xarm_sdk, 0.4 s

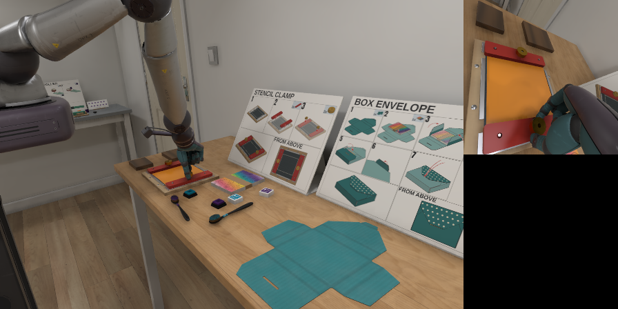R 461 39 40, 0 1 -100, 61 80 1, 11, tips 12 28 124, 16 63 125, 6 45 63, -10 43 56, -22 41 51. Base. Camera 68 -863 419, 50 80 -32, 83 -55 -8
arm.set_servo_cartesian([461.0, 38.5, 40.0, 179.6, -0.3, 142.8])
arm.set_gripper_position(102)
arm.move_thumb(12.2, 27.6, 124.2)
arm.move_index(16.1, 63.1, 125.2)
arm.move_middle(6.5, 45.0, 63.1)
arm.move_ring(-10.2, 42.6, 56.1)
arm.move_little(-21.8, 41.4, 51.2)
base.move(0.0, 0.0, 0.0)

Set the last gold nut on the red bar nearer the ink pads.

arm.set_servo_cartesian([462.3, 36.4, 38.7, 179.7, -0.1, 84.4])
arm.set_gripper_position(0)
arm.move_thumb(18.0, 47.4, 118.4)
arm.move_index(17.3, 47.3, 120.0)
arm.move_middle(6.4, 45.0, 63.2)
arm.move_ring(-10.6, 42.1, 55.9)
arm.move_little(-21.4, 41.4, 51.1)
base.move(0.2, 0.0, 0.0)
